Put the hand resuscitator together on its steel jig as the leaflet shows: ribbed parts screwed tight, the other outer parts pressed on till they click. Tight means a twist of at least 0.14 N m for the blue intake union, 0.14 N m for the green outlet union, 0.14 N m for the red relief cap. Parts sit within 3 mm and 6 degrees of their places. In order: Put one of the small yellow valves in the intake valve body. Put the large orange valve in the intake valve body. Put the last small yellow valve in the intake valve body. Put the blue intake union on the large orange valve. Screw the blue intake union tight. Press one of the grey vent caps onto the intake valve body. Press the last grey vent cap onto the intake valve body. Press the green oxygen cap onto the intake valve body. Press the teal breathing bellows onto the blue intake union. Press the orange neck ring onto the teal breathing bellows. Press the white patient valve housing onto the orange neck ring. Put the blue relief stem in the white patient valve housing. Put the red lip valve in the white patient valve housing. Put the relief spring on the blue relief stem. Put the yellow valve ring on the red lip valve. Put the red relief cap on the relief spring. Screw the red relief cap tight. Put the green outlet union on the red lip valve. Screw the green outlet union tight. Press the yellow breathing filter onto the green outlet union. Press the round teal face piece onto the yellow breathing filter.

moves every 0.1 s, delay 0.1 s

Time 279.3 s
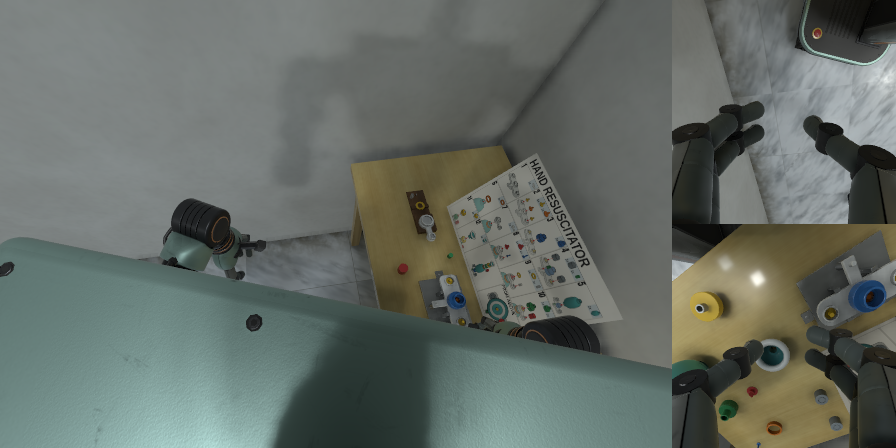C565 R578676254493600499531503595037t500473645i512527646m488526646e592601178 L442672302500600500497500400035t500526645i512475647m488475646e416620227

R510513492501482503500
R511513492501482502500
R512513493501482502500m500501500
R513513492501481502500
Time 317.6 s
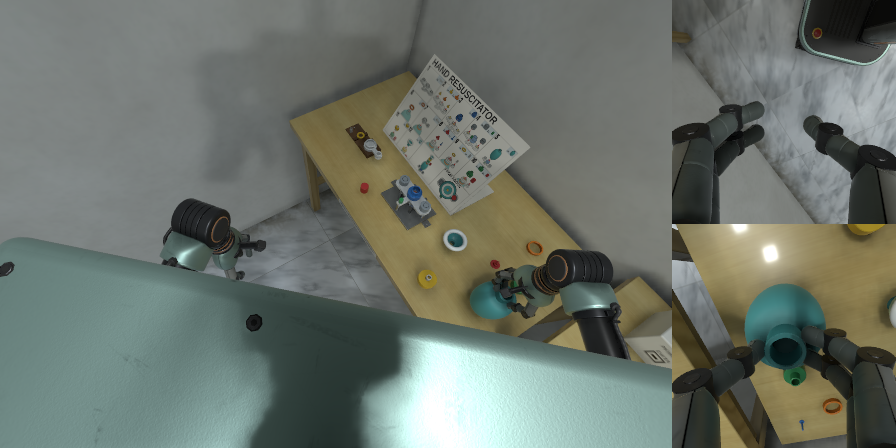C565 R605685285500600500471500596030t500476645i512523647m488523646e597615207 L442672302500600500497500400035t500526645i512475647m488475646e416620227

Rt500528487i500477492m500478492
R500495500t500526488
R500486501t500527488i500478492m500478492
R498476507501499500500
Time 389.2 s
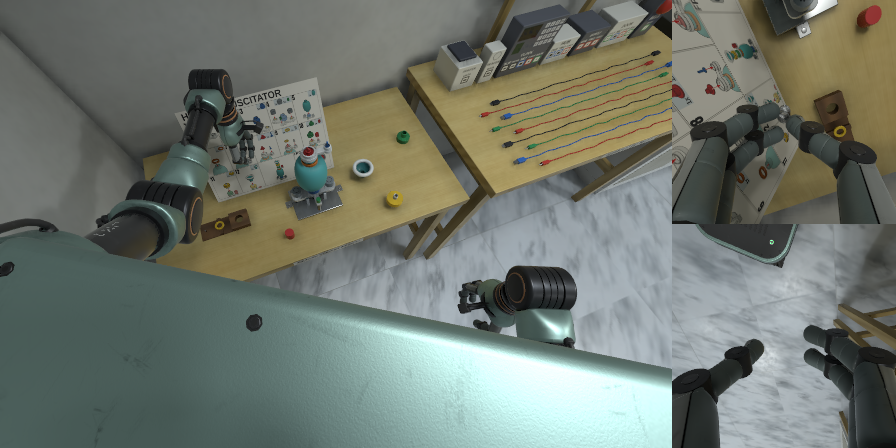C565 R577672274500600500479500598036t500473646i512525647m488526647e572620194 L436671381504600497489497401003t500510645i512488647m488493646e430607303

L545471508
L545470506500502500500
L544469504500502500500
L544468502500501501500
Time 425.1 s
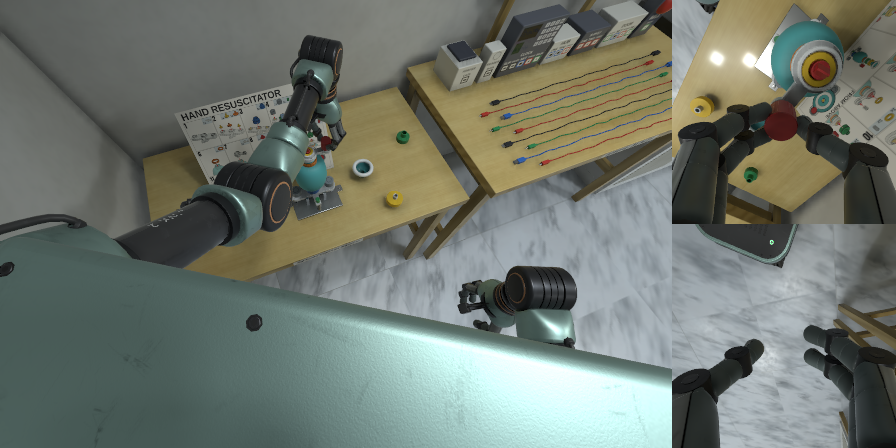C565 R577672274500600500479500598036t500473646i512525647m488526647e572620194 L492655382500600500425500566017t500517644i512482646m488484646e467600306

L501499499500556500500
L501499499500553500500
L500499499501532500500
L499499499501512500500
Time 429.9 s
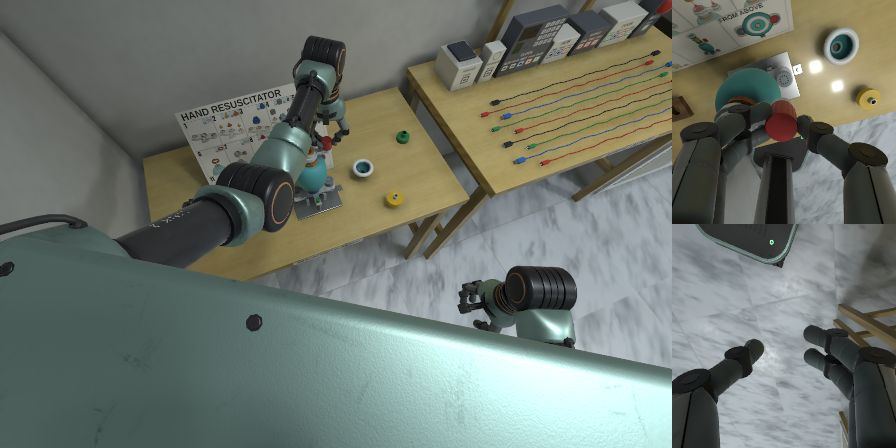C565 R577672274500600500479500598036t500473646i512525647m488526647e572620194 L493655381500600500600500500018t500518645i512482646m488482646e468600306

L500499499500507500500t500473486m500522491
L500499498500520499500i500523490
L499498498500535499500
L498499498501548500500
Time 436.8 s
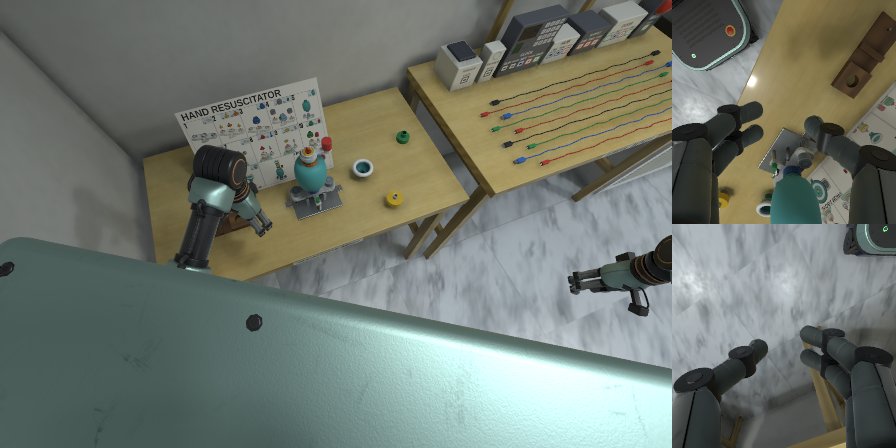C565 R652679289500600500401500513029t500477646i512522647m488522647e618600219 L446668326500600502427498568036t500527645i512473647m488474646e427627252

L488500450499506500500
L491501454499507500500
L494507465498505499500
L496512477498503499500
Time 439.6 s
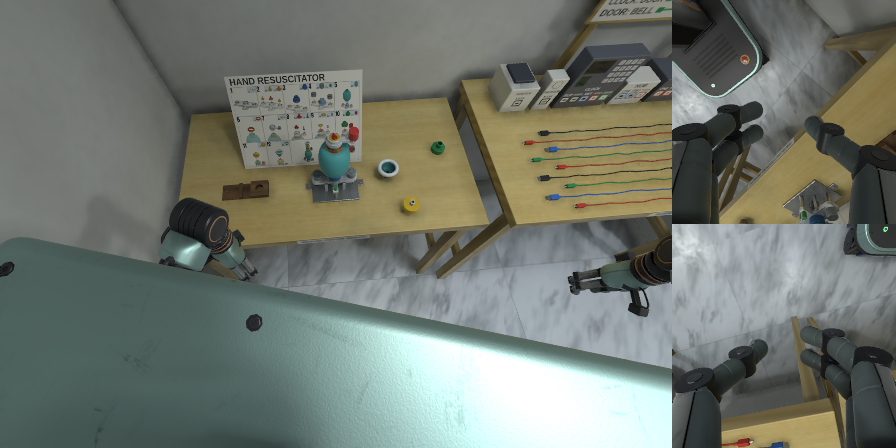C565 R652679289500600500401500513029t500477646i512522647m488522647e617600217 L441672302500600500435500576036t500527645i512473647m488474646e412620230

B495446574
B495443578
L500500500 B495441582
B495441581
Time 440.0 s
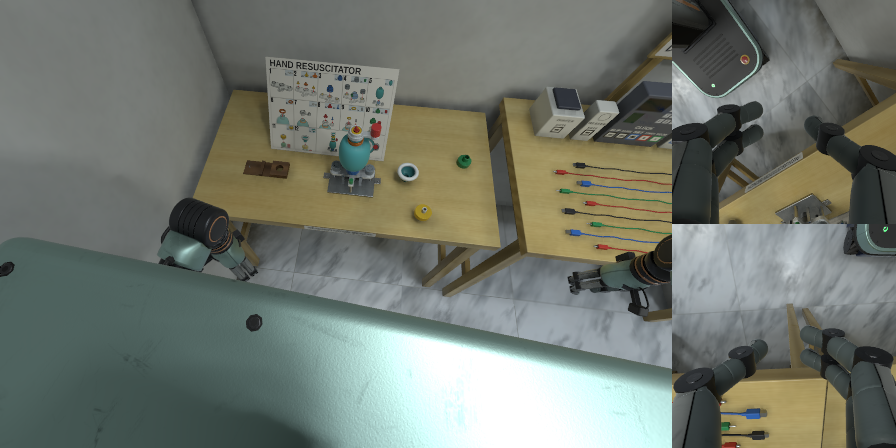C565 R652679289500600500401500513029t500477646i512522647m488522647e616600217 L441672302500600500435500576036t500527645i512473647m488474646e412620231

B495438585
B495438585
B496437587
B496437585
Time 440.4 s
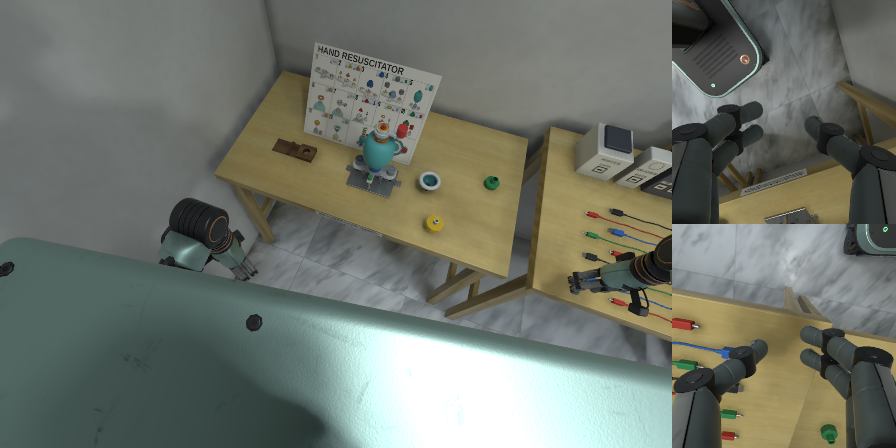C565 R651679289500600500401500513029t500477646i512522647m488522647e616600217 L441672302500600500435500576036t500527645i512473647m488474646e411620232

B495435588
B495437587
B495438586
B495439583
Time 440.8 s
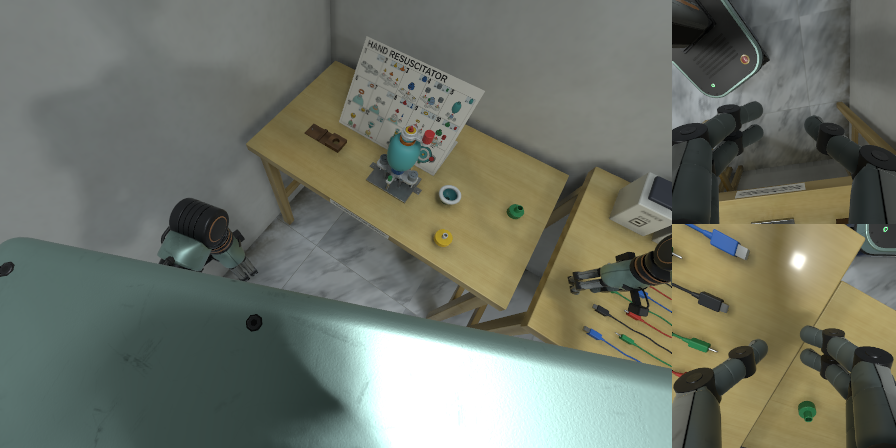C565 R651679289500600500401500513029t500477646i512522647m488522647e615600217 L441672302500600500435500576036t500527645i512473647m488474646e411620232

B495440582
B495444577
B495447574
B496449571
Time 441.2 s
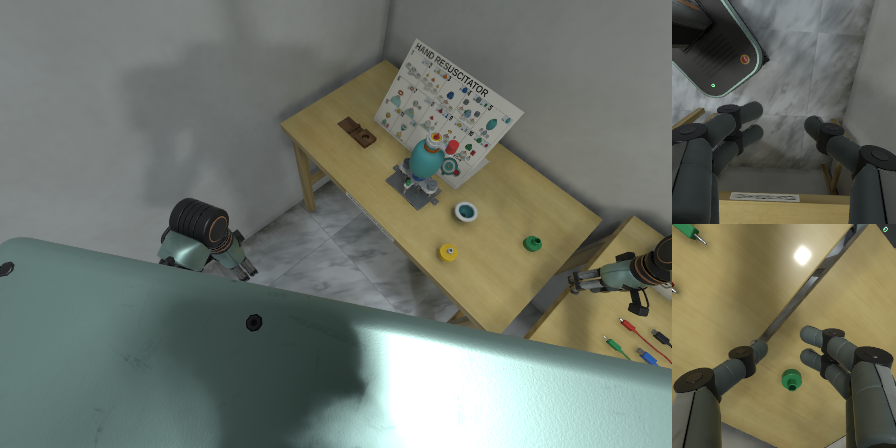C565 R651679289500600500401500513029t500477646i512522647m488522647e615600218 L441672302500600500435500576036t500527645i512473647m488474646e411620231

B496451568
B495454562
B495458556
B496463551
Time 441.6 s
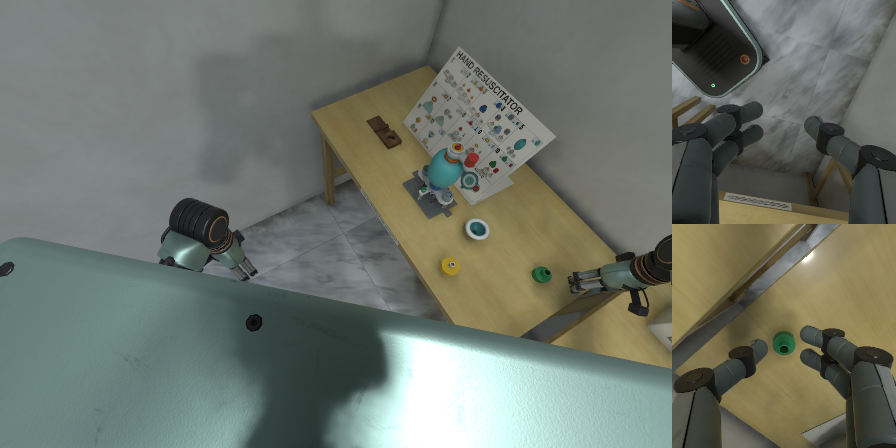C565 R651679289500600500401500513029t500477646i512522647m488522647e616600218 L441672302500600500435500576036t500527645i512473647m488474646e412620230

B497466547
B497471540
B497475535
B497481527
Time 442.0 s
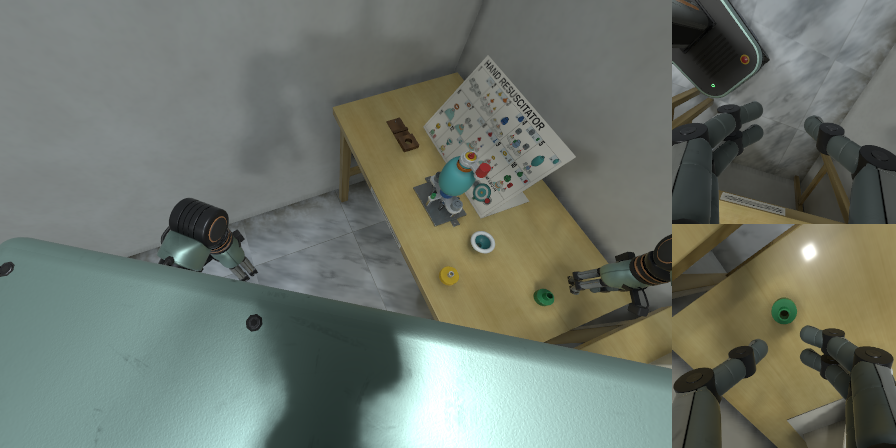C565 R651679289500600500401500513029t500477646i512522647m488522647e617600218 L441672302500600500435500576036t500527645i512473647m488474646e412620229

B498485521
B498489514
B499494508
hold
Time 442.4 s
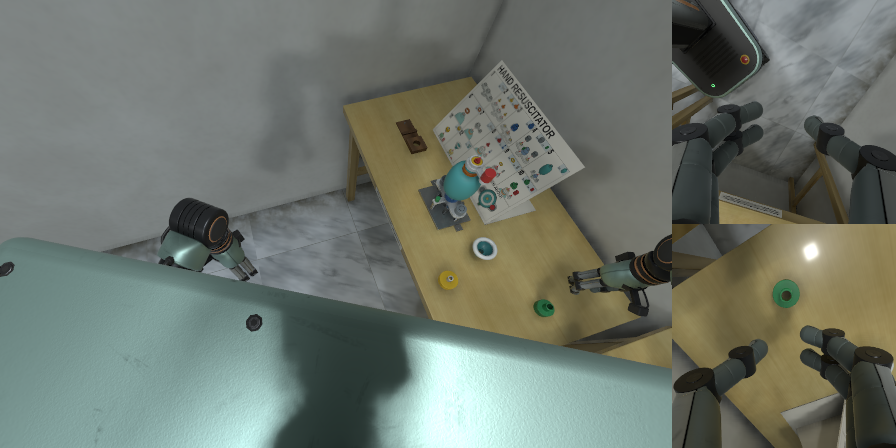C565 R651679289500600500401500513029t500477646i512522647m488522647e618600219 L441672302500600500435500576036t500527645i512473647m488474646e413620228

hold
hold
hold
hold
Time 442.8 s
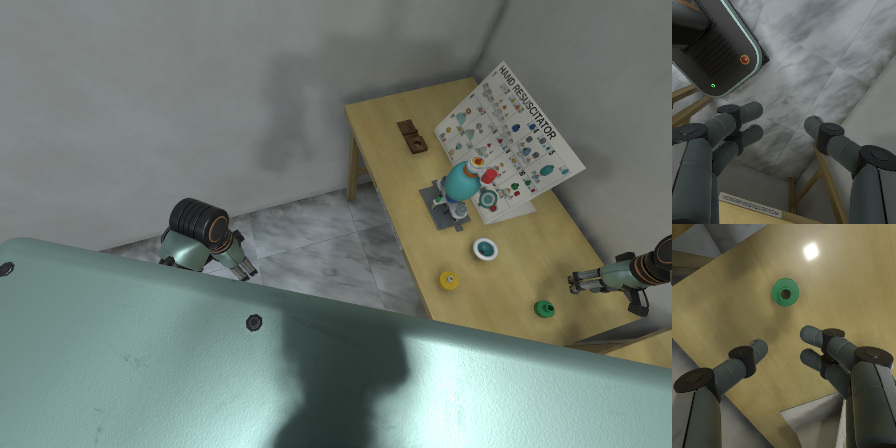C565 R652679289500600500401500513029t500477646i512522647m488522647e619600219 L441672302500600500435500576036t500527645i512473647m488474646e414620227

R499510495500496500500
R498520492500493500500
R497525491500492500500
R497523492500492500500
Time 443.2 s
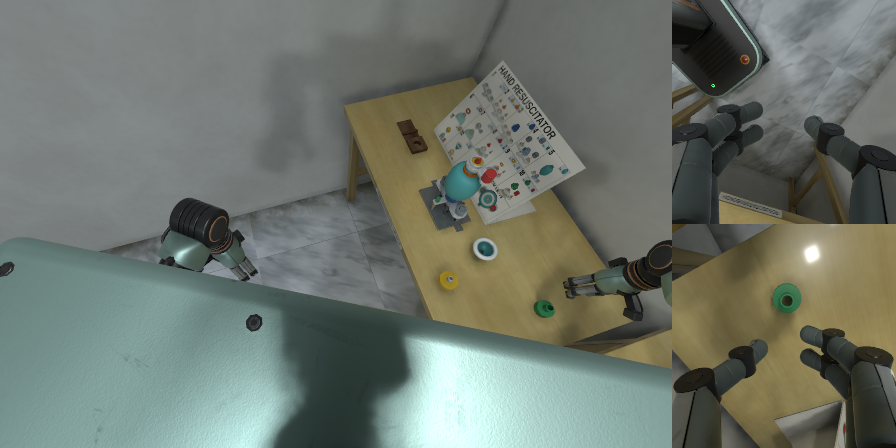C565 R651685287500600500400500507029t500477646i512522647m488522647e617602219 L441672302500600500435500576036t500527645i512473647m488474646e414620228

R497524493500491500500
R497524493500491499500
R498525493500491499500
R499524494501492500500
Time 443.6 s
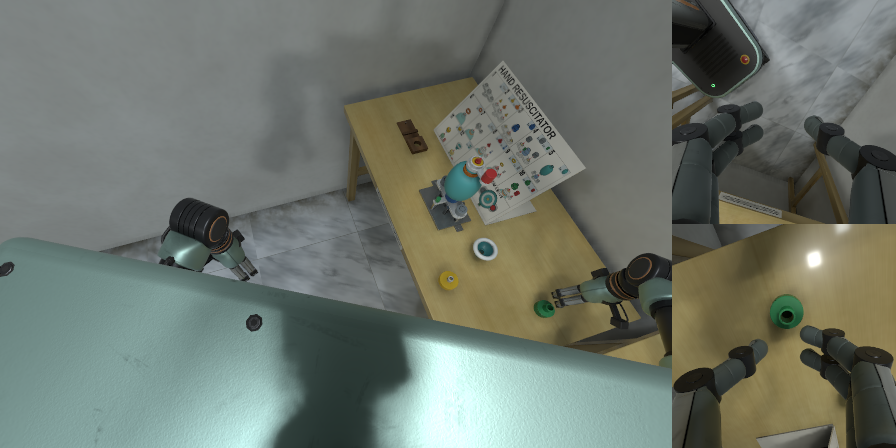C565 R650696284500600500400500494029t500477646i512522647m488522647e613606221 L441672302500600500435500576036t500527645i512473647m488474646e414620228

R499524495501492500500
R498524496500492500500
R498521498500495499500
R498517499500498499500
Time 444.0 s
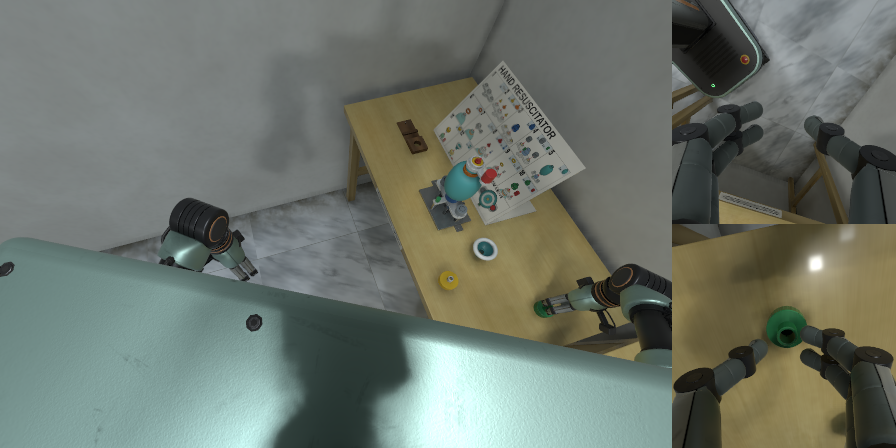C565 R650706282499600500402499482029t500477646i512522647m488522647e609610225 L441672302500600500435500576036t500527645i512473647m488474646e414620228

R499512499
R500508499
R500504499
hold
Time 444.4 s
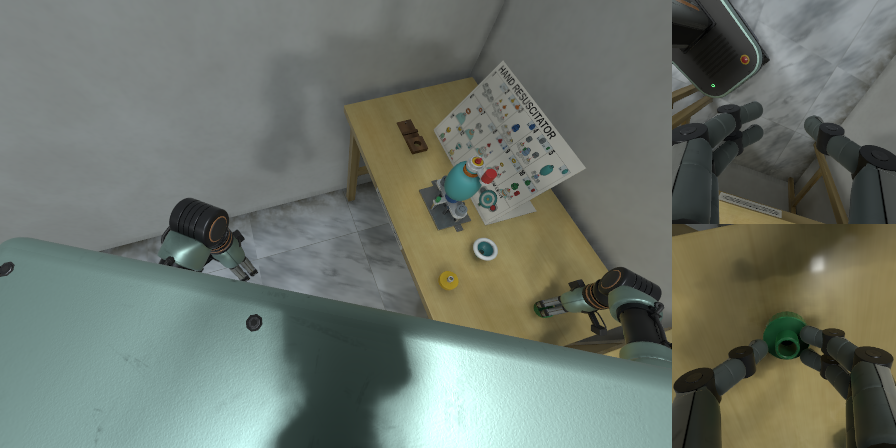C565 R650711282500600500402500481029t500477646i512522647m488522647e606612229 L441672302500600500435500576036t500527645i512473647m488474646e414620227

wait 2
Rt500506500i500494500m500495500
hold
Rt500506500i500494500m500495500
Rt500506500i500494500m500495500
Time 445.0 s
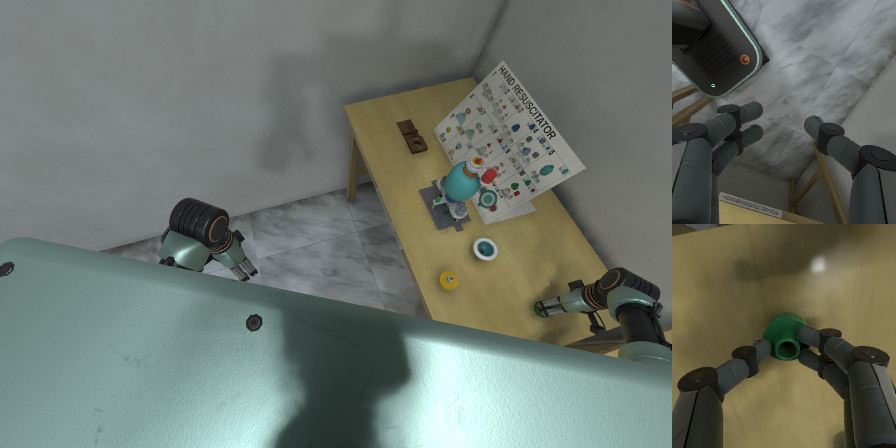C565 R650712282500600500402500482021t500481646i512519647m488519647e606612230 L441672302500600500435500576036t500527645i512473647m488474646e414620228

Rt500505500i500494500m500495500
Rt500501500i500499500m500495500
Rt500507497i500494497m500495498
Rt500518491i500486493m500488494
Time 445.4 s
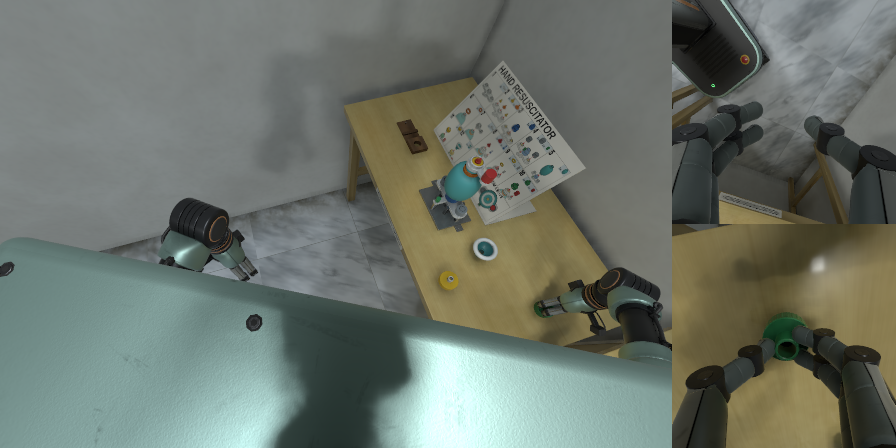C565 R650711282500600500402500482015t500484646i512515648m488516647e606612230 L441672302500600500435500576036t500527645i512473647m488474646e414620228

Rt500527486i500480491m500481491
R499499500t500521490i500484494m500485494
R499494501i500484494m500485494
R499487503t500520490i500483493
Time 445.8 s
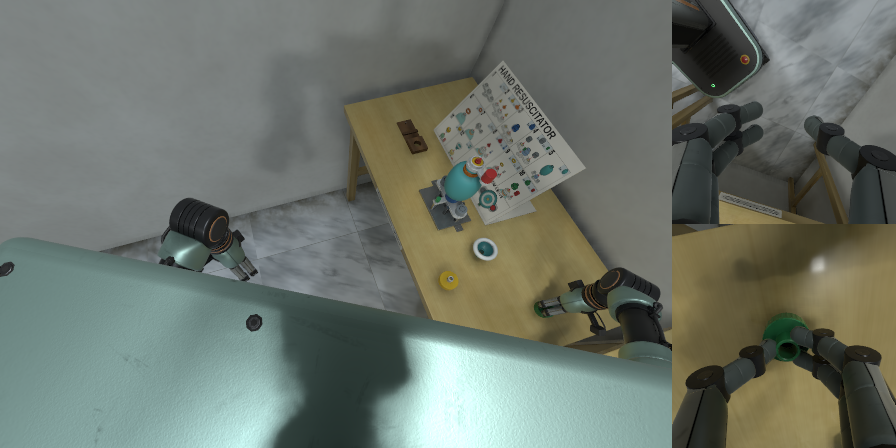C565 R650712282500600500402500482011t500486645i512514646m488514646e606612230 L441672302500600500435500576036t500527645i512473647m488474646e414620228

R497481511500499501500t500521489m500484493
R494478524501497502500i500482492
R491477537501495502500t500522489m500483493
R489478543500494502500i500481492
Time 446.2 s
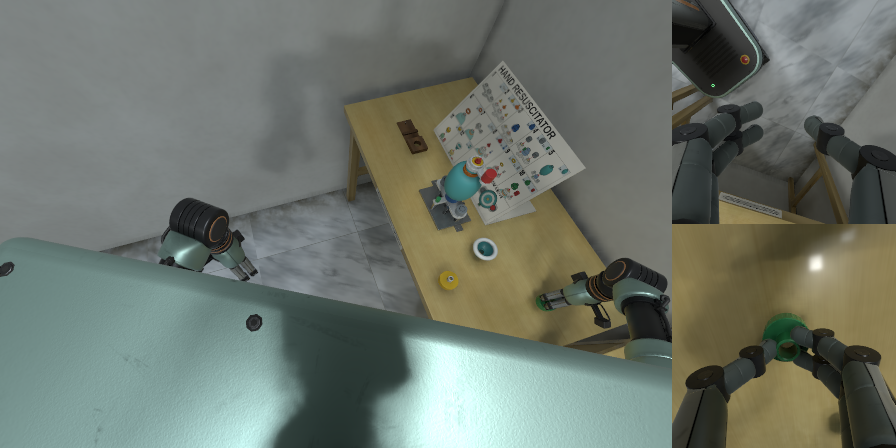C565 R649705288499600501402499480011t500486645i512514647m488514646e607611230 L441672302500600500435500576036t500527645i512473647m488474646e414620228

R487477546500494502500t500523488i500481491m500482492
R487476546500494502500
R486474546501493502500i500480491m500481492
R486473543501493501500t500524487m500481491
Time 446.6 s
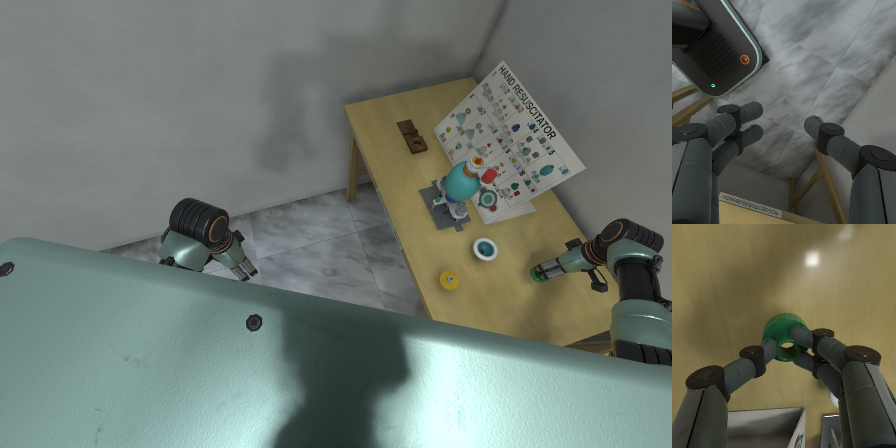C565 R644696307496600501404496471011t500486645i512514646m488514646e605611243 L441672302500600500435500576036t500527645i512473647m488474646e414620227

R484470543501493501500t500525487i500480491m500480491
R483469541500493501500t500525486i500479490
R483468540500493501500t500526486
R482467539500492501500i500478490m500479490
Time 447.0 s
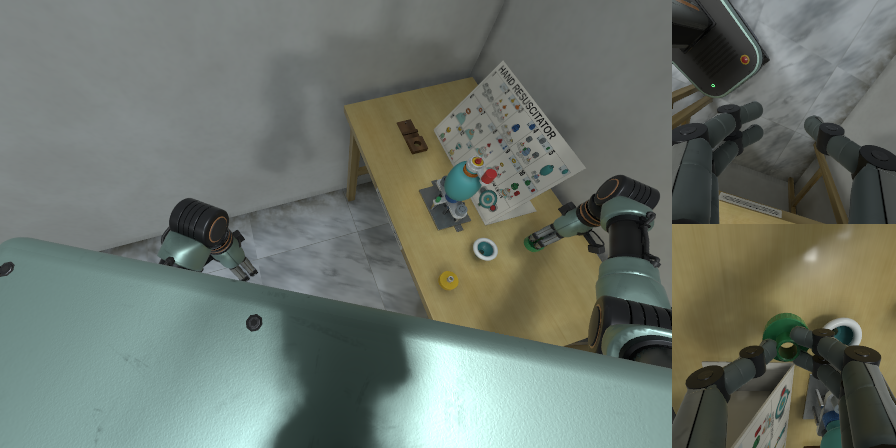C565 R638684325494600501408495461011t500487645i512514646m488514646e602608257 L441672302500600500435500576036t500527645i512473647m488474646e414620227

R481466537501491501500t500526485
R480464536501491501500
R479464533500491500500
R477463532500491500500
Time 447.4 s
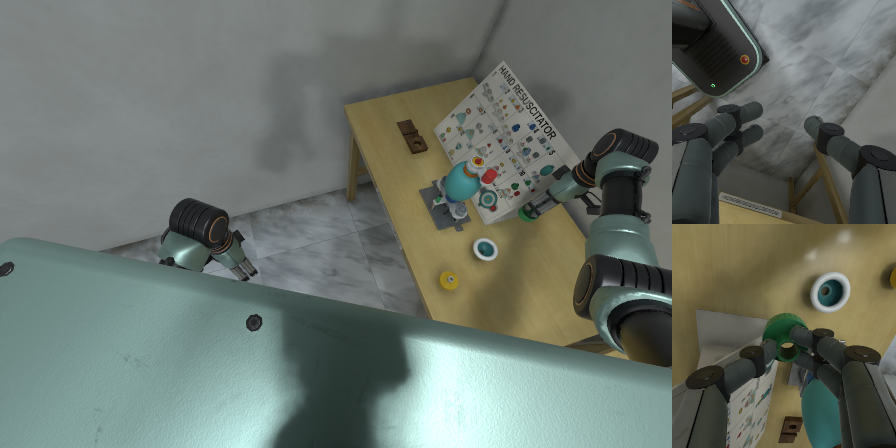C565 R630670341492600501414494450010t500487645i512513646m488514646e598602270 L441672301500600500435500576036t500527645i512473647m488474646e414620227

R476462531500490500500
R474462529500489499500
R472463526500489498500
R470463525501488498500
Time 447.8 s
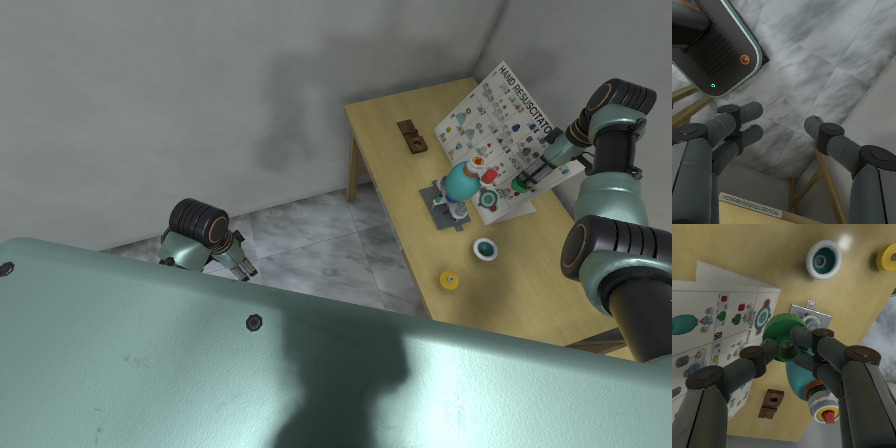C565 R620655355493600499422494438010t500487644i512513646m488515646e592595282 L441672301500600500435500576036t500527645i512473647m488474646e414620227

R468464523501487498500
R464466521500486498500
R460471519500486497500
R457476517501485497500
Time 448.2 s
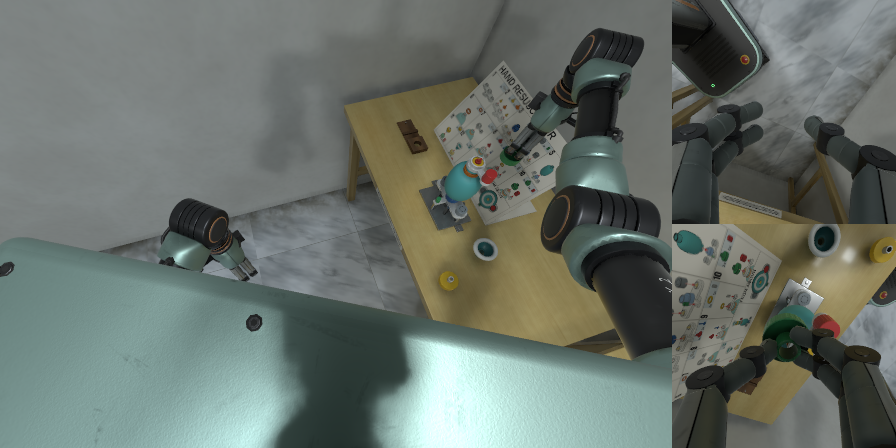C565 R607640365496600499435497424010t500487644i512513646m488515646e584590290 L441672301500600500435500576036t500527645i512473647m488474646e414620227

R462490512501487498500
R473508507501491498500
R486518502501495499500
R495515500
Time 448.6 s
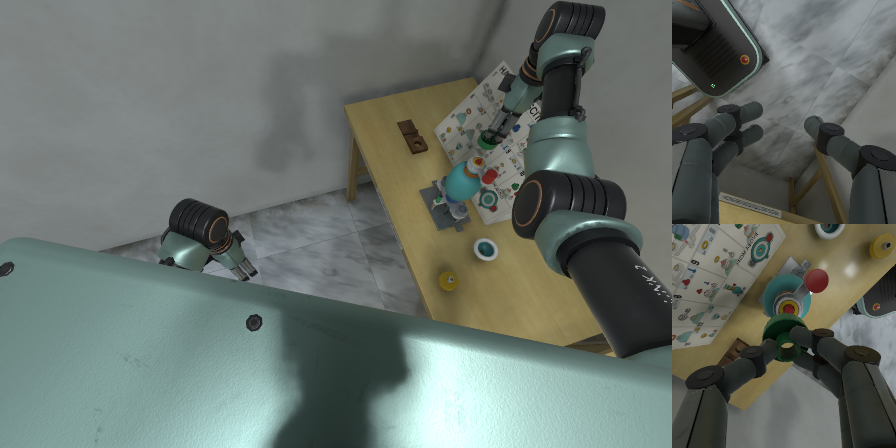C565 R592636371500600500449500414010t500487644i512513646m488515646e575589294 L441672301500600500435500576036t500527645i512473647m488474646e415620227

R500507499
hold
hold
R500499499t500525486m500478489
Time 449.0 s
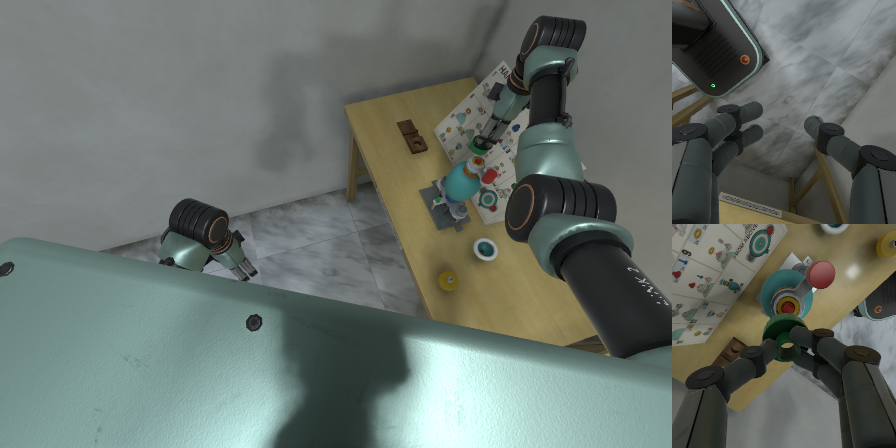C565 R590640371500600500451500413010t500487644i512513646m488515646e573590294 L441672301500600500435500576036t500527645i512473647m488474646e414620227

hold
hold
R504504495
R508510491
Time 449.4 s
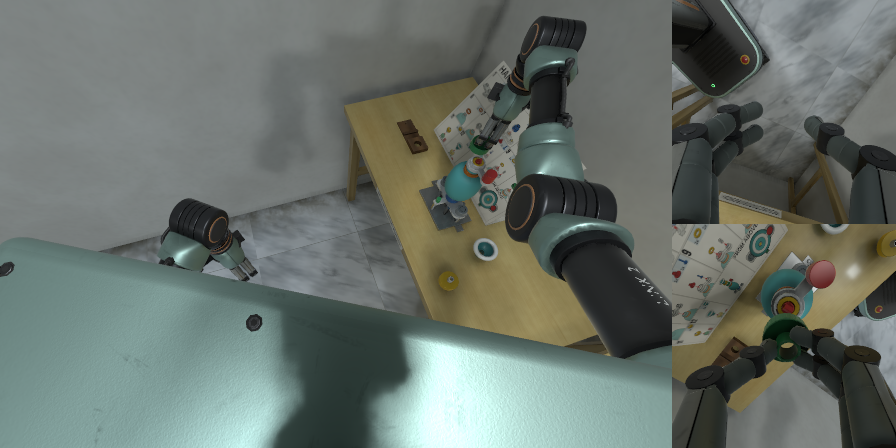C565 R590640372500600500451500413010t500487644i512513646m488515646e573590294 L441672301500600500435500576036t500527645i512473647m488474646e414620227

R509513490
R507512492
R504513495
R501514497
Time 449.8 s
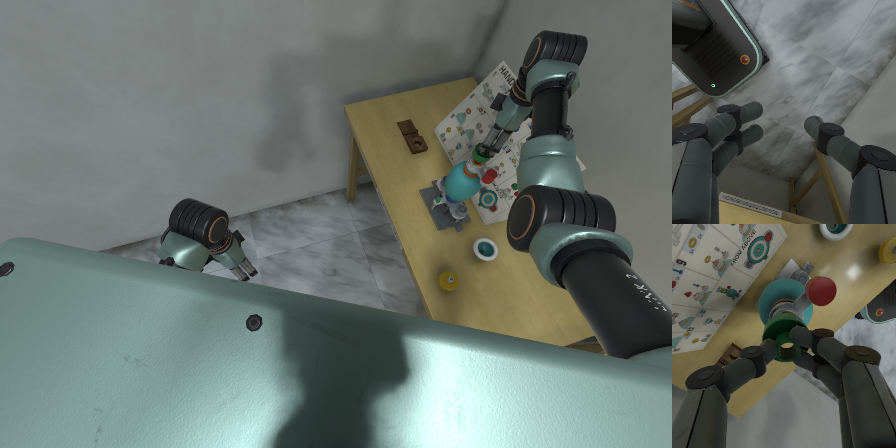C565 R593645369500600500451500413010t500487644i512513646m488515646e575593291 L441672301500600500435500576036t500527645i512473647m488474646e414620227

R500512499
R499509499
hold
hold
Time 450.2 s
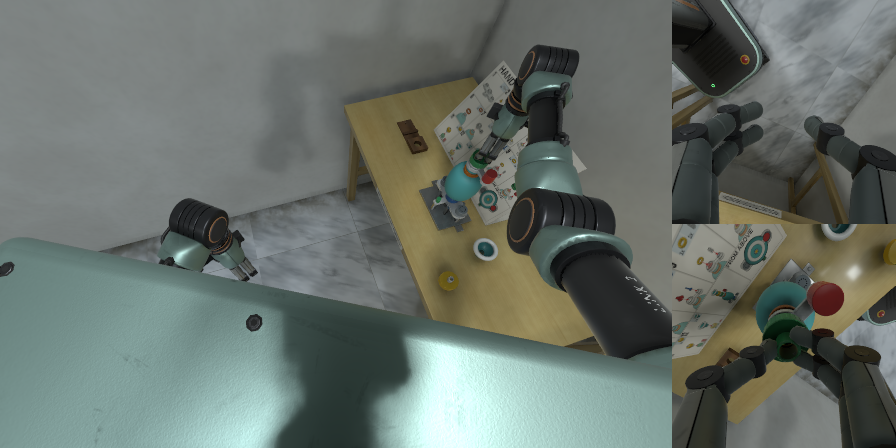C565 R594651368500600500451500413010t500487644i512513646m488515646e575594290 L441672301500600500435500576036t500527645i512473647m488474646e414620227

R500499499
hold
hold
hold
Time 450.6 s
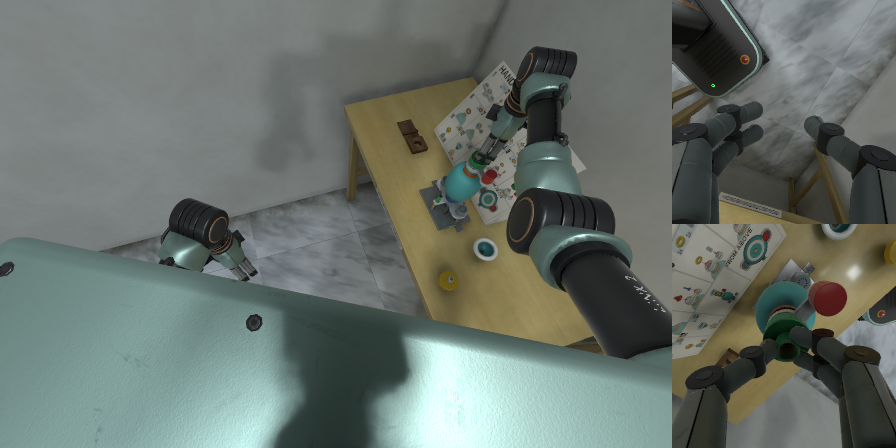C565 R594651368500600500451500413010t500487644i512513646m488514646e575594291 L441672301500600500435500576036t500527645i512473647m488474646e414620227

hold
hold
R501499499
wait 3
R500499498500513500500
R500499497500529500500
